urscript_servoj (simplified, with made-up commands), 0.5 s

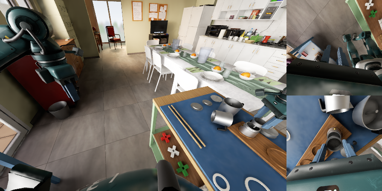R joints -47 135 9 75 -42 61 -88, 489 -479 943, -1 1 -100, 99 -13 -1, 52. L joints 97 73 -66 121 -71 116 28, 334 320 1095, -1 1 -100, -41 -91 0, 23. Torso joints 375. Base. Head 11 39. Camera 114 16 1314, 77 15 -62, 19 -98 0
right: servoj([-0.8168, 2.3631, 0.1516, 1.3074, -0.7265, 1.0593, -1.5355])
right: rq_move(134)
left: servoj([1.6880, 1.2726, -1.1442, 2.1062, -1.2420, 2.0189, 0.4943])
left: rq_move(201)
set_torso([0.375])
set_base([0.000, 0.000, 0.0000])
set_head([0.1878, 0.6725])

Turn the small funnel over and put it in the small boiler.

right: servoj([-0.8418, 2.3567, 0.1663, 1.3096, -0.7373, 1.0399, -1.5260])
right: rq_move(157)
set_base([0.000, 0.000, 0.0001])
